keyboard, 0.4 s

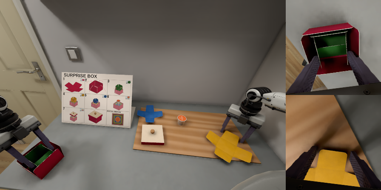R 477 530 404, 0 100 0, 71 0 -71, 81. L -425 484 266, 23 97 -9, 38 -1 93, 69. Base. Camera 550, 0 56 83, 100 0 0

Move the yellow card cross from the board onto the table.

R> x6 L> r1 z15
